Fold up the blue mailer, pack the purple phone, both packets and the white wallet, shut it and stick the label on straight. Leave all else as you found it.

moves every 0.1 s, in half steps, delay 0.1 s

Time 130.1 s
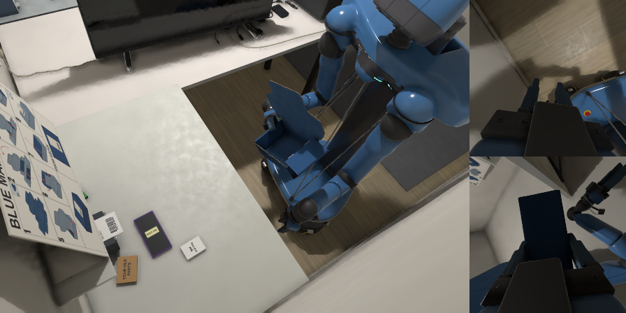C559 R573769439500471404552582475077e645798526 L586830363479598502513501599034e656801410

R500458500e500458500 L500458500e500458500
R500456500e500458500 L500456500e500458500
R500458500e500458500 L500458500e500458500
R500456500e500458500 L500456500e500458500
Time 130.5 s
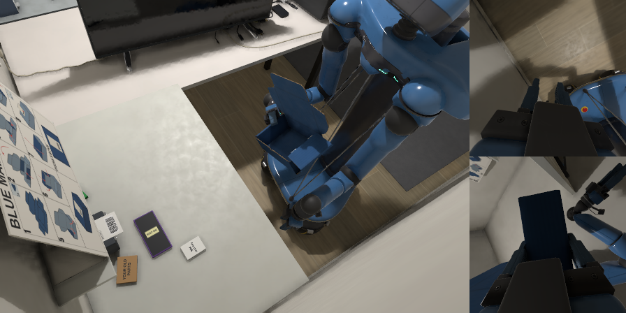C559 R573761439500471404552582475077e645789526 L586822363479598502513501599034e656791410

R500460500e500458500 L500460500e500458500
R500458500e500458500 L500460500e500458500
R500456500e500458500 L502458501e500458500
R500456500e500458500 L500456500e500458500
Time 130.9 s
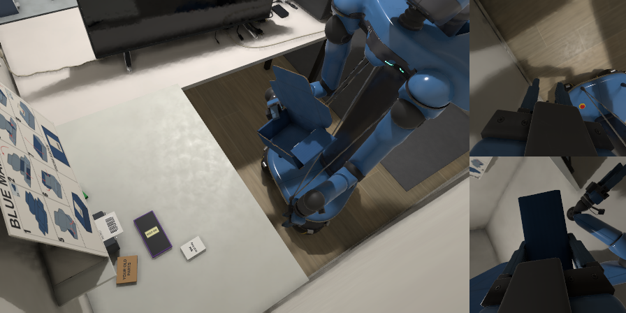C559 R573751439500471404552582475077e645780526 L586811363479598502513501599034e656782410

R500458500e502458501 L500458500e500458500
R500456500e500458500 L500456500e500458500
R502458501e502458501 L500458500e500458500
R502458501e502458501 L500458500e500458500
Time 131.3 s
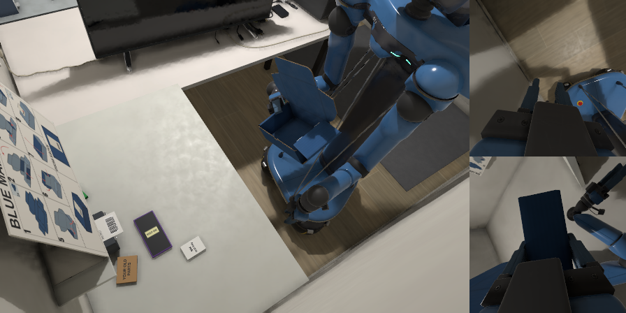C559 R573741439500471404552582475077e645770526 L586802363479598502513501599034e656773410

R500456500e500460500 L500458500e500460500
R500458500e500460500 L500458500e500460500
R500460500e500460500 L500460500e500460500
R500460500e500460500 L500460500e500460500
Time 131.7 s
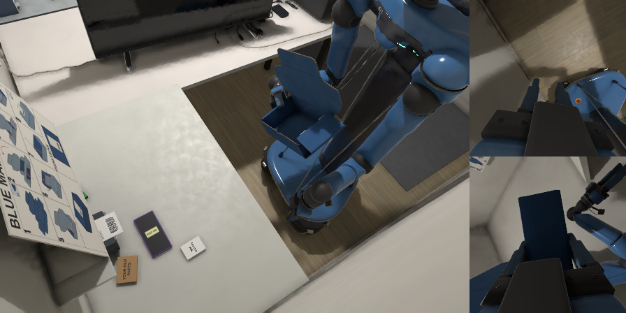C559 R573732439500471404552582475077e645761526 L586793363479598502513501599034e656763410

R500460500e500460500 L502460501e500460500
R500462500e500460500 L500462500e502460501
R500466500e502460501 L500468500e502460501
R500474500e502462501 L500474500e503464502
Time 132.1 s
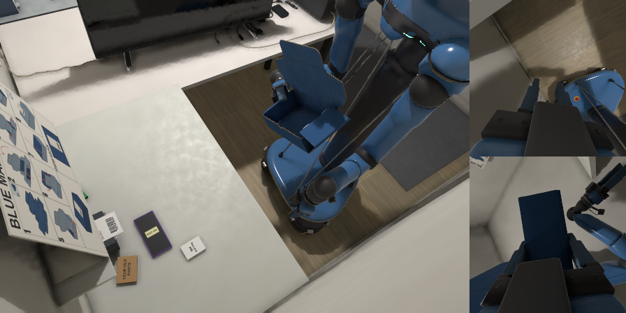C559 R573724439500471404552582475077e645752526 L586784363479598502513501599034e656755410

R500480500e502474501 L502480501e502474501
R500486500e502486501 L500486500e500488500
hold
hold
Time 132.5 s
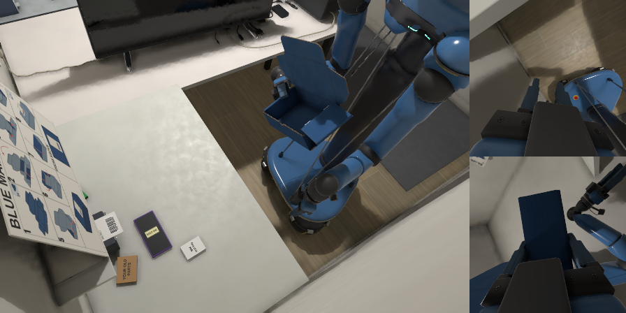C559 R573721439500471404552582475077e646746526 L586781363479598502513501599034e657749410

hold
hold
R502496501 L500496500
R500488500e500490500 L500490500e500490500
R500478500e500478500 L502478501e502478501
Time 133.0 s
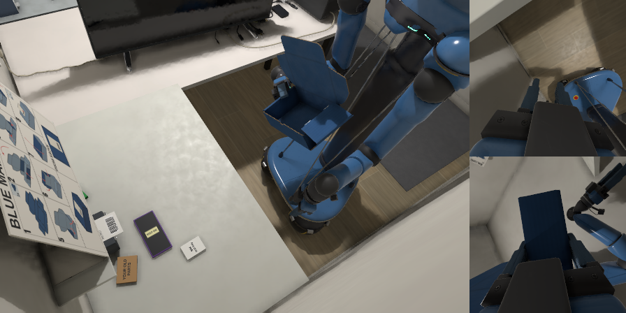C559 R573720439500471404552582475077e646746526 L586780363479598502513501599034e657749410

R500468500e500466500 L502468501e502468501
R502458501e500462500 L500458500e500462500
R500448500e500460500 L500450500e497460498
R500450500e500460500 L500450500e497460498
